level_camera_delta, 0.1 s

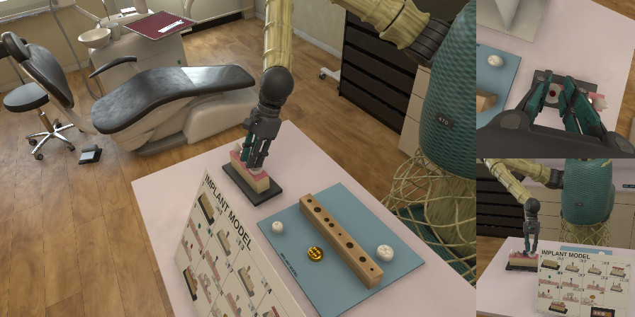R -39 658 731, -37 91 -20, -47 0 88, 23. Base. Camera 794, -8 66 74, 99 12 0

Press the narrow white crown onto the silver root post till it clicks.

R499494500500500500500 B500500500
